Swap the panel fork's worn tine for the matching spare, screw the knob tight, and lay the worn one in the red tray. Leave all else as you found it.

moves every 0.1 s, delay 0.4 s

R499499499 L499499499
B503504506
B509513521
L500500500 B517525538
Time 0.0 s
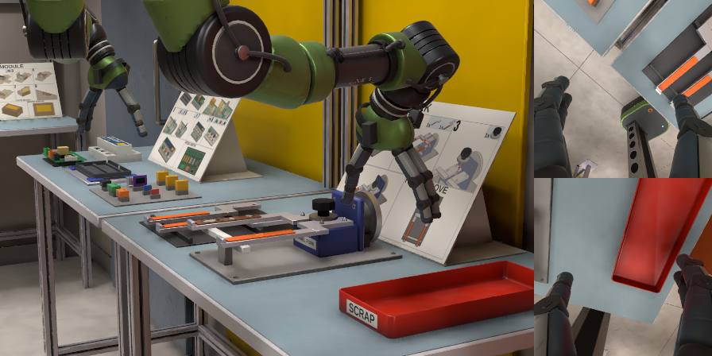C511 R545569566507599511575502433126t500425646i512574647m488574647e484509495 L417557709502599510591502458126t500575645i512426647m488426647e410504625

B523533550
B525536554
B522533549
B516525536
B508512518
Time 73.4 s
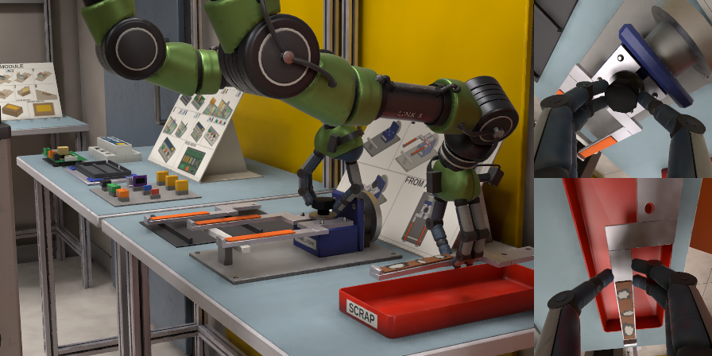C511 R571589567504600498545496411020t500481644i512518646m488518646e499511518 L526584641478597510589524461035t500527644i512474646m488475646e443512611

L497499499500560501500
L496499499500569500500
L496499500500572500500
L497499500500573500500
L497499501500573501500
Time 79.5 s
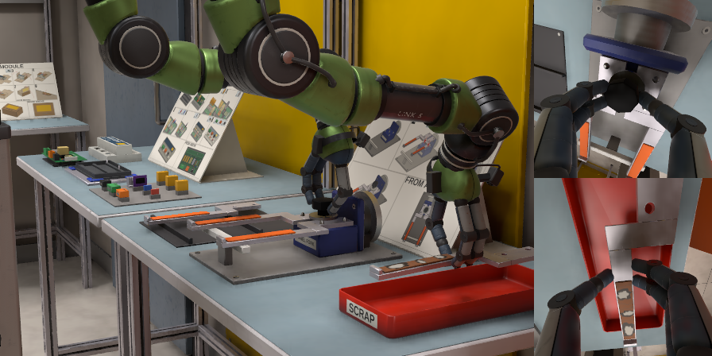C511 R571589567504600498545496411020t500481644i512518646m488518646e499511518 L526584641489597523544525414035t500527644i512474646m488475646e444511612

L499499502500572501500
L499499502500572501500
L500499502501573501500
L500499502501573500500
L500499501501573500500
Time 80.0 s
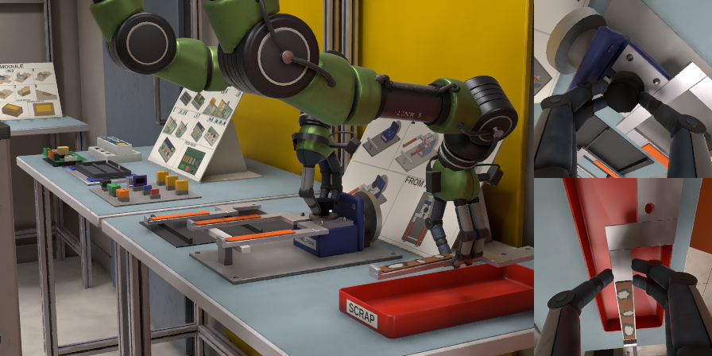C511 R570589567504600498545496411020t500481644i512518646m488518646e499511518 L525584641516597520441525423035t500527644i512474646m488475646e447510612

L501499501501573500500
L501499500501573500500
L501499500501573500500
L501499499501573500500
L501499499501571500500
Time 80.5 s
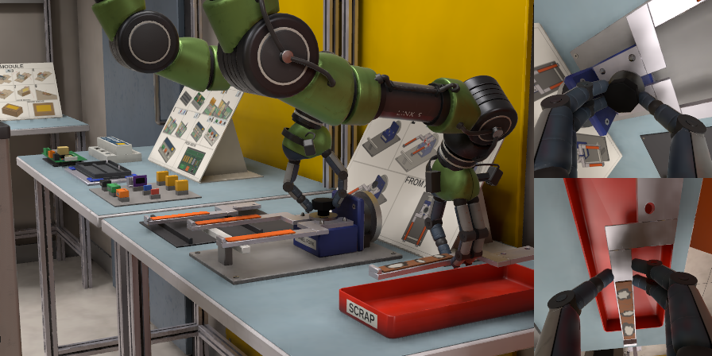C511 R570589567504600498545496411020t500481644i512518646m488518646e499511518 L525584641524597495405525518035t500527644i512474646m488475646e448509612

L501499498501560499500
L500499498501547499500t500480494i500517495m500516495
L499499498500529499500t500493499i500506499m500505499
L499499498500512500500t500501500i500499500m500499500
L498499499500492500500t500502500i500498500m500498500
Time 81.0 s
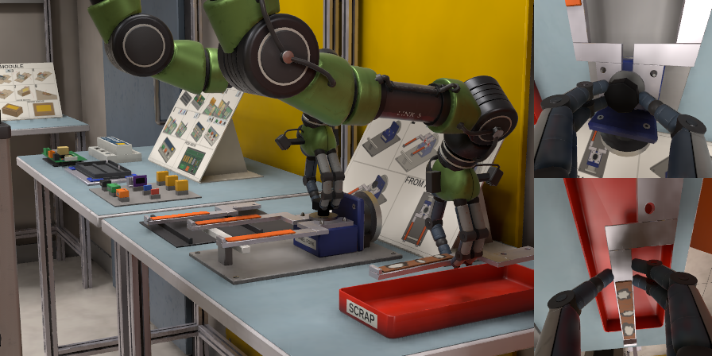C511 R570589567504600498545496411020t500481644i512518646m488518646e499511518 L526584642506597476474524593035t500527644i512475646m488475646e446511610

L497499499499475500500t500502500i500496500m500496500
L496498500497456499500t500502500i500495500m500496500
L496496500495441498500t500504500i500495500m500494500
L496494500494432497500t500504500i500496500
L495493500494429496500
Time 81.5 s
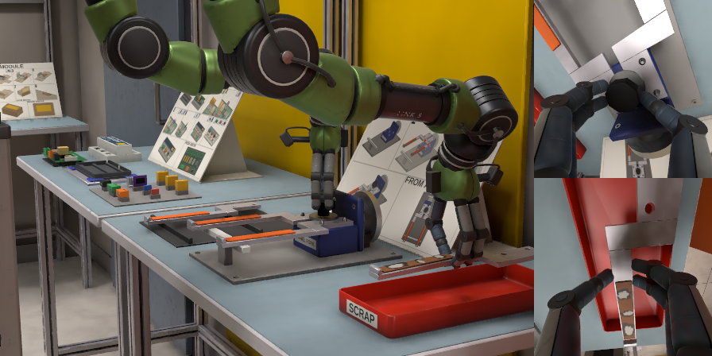C511 R570589567504600498545496411020t500481644i512518646m488518646e499511518 L526584641497597476512524596040t500530645i512473646m488474646e444511610

L495494499495429495500t500501500
L495495498497428496500
L497497496498428497500
L498498496499428499500
L499500496499429500500
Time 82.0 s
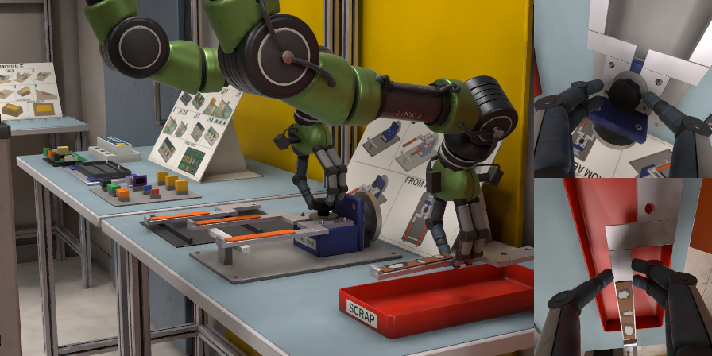C511 R570589567504600498545496411020t500481644i512518646m488518646e499511518 L525582641522595478436531570050t500535645i512468646m488468646e444511611

L500500496500429500500
L501500496500428500500
L502499496499428500500
L502500498498428500500
L502501499496428500500
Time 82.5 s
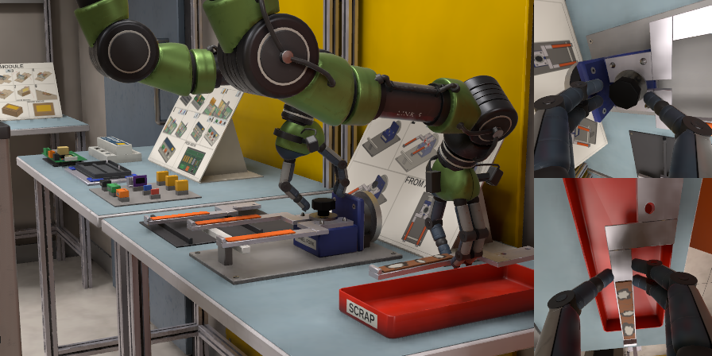C511 R570589567504600498545496411020t500481644i512518646m488518646e499511518 L525581641535593511411536473051t500535645i512467646m488467646e440513609

L502502501495428500500
L501504502493428499500
L501504503494428497500
L500504503494430495500
L499503501496441495500
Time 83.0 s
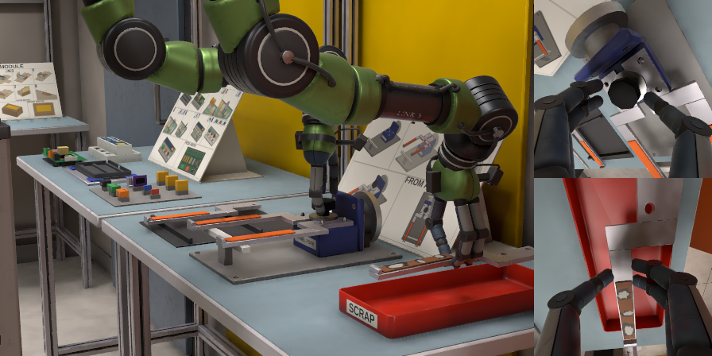C511 R570589567504600498545496411020t500481644i512518646m488518646e499511518 L526581640506594535485535408051t500535645i512467646m488467646e444512609

L498501501497455496500t500496500i500504500m500504500
L499500500499473498500t500489500i500511500m500511500
L499500500500487499500t500489500
Lt500498500i500502500m500501500
Lt500491497i500506498m500506498
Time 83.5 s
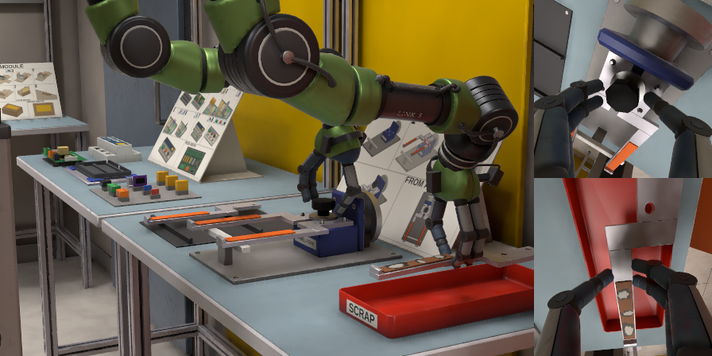C511 R570589567504600498545496411020t500481644i512518646m488518646e499511518 L526584641479596516576526441051t500535645i512467646m488467646e444511611

Lt500480493i500515495m500515495
Lt500474490i500520493m500520493
Li500520493
L498499500500501500500t500473490i500522493m500521493
L498499500500508500500t500474490
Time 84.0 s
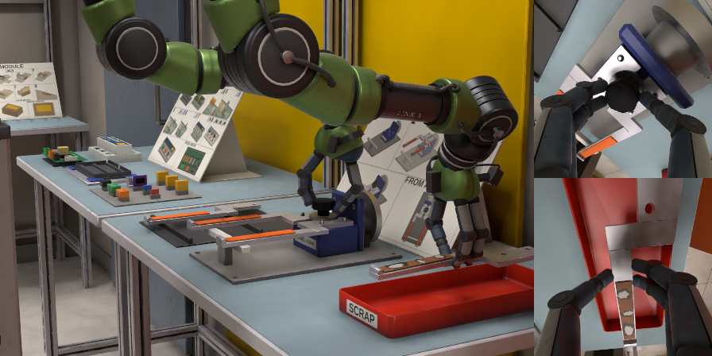C511 R570589567504600498545496411020t500481644i512518646m488518646e499511518 L526584641478597510589524461038t500529645i512473647m488473646e443512611

L498499500500519500500
L497499499500537500500
L497499499501553500500
L497499499501562501500
L497499499500566501500
L497499500500567501500
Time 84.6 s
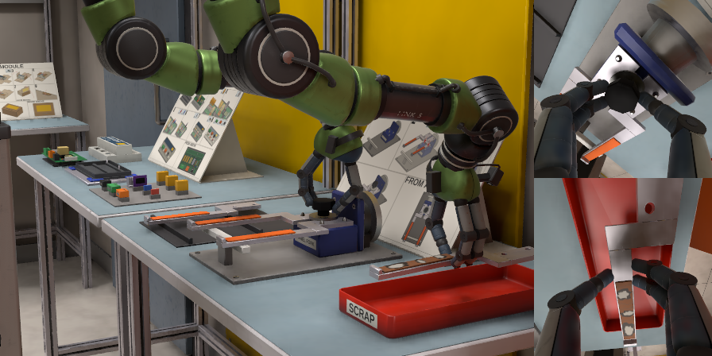C511 R570589567504600498545496411020t500481644i512518646m488518646e499511518 L526584641479597512585524452035t500527644i512474646m488475646e443512611

L497499501499567501500
L497499501500567501500
L498499501500567501500
L498499501500567501500
L498499501500567501500
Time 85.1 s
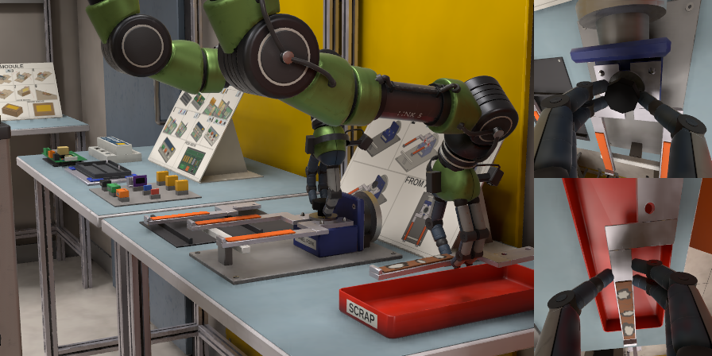C511 R570589567504600498545496411020t500481644i512518646m488518646e499511518 L526584641497597525515525404035t500527644i512475646m488475646e445511612

L499499502501567500500
L499499502501567500500
L500499501501567500500
L500499501501567500500
L501499501501567500500
